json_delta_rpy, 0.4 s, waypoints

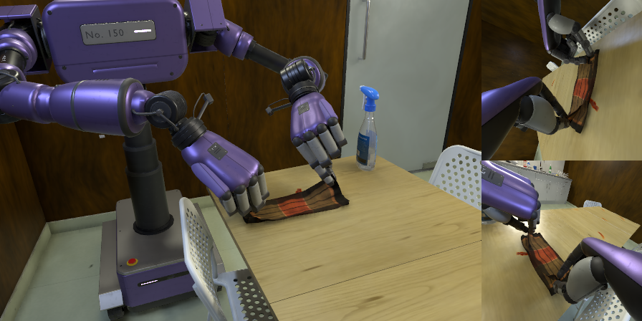R 831 254 779, -22 26 -94, 85 53 -5, 0, tips 27 63 214, 29 101 216, 11 76 126, -17 70 112, -37 69 102. L 831 499 815, 39 33 -86, -80 59 -14, 0, tips 25 -71 219, 28 -94 221, 11 -78 110, -17 -75 98, -39 -73 89. Camera 1632 -2 1272, -88 26 -40, 31 95 -6

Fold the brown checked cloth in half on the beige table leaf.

{"right": {"position": {"x": 0.9, "y": 0.3, "z": 0.6}, "rotation": {"roll": 0.0, "pitch": 0.0, "yaw": 0.2}, "grip": 0.10, "thumb": {"thumb_x": -1.8, "thumb_y": -12.5, "thumb_z": 4.3}, "index": {"index_x": -3.6, "index_y": 12.6, "index_z": 4.0}, "middle": {"middle_x": 0.1, "middle_y": 0.4, "middle_z": -0.1}, "ring": {"ring_x": -0.2, "ring_y": 0.7, "ring_z": 1.5}, "little": {"little_x": 0.4, "little_y": -0.1, "little_z": 1.7}}, "left": {"position": {"x": -0.4, "y": -0.7, "z": 0.5}, "rotation": {"roll": 0.0, "pitch": 0.1, "yaw": 0.0}, "thumb": {"thumb_x": 2.6, "thumb_y": -17.5, "thumb_z": -5.5}, "index": {"index_x": 2.9, "index_y": 18.0, "index_z": -6.0}, "middle": {"middle_x": 0.0, "middle_y": 0.3, "middle_z": 0.0}, "ring": {"ring_x": -0.7, "ring_y": -0.1, "ring_z": -0.4}, "little": {"little_x": 0.9, "little_y": 0.2, "little_z": 0.2}}}
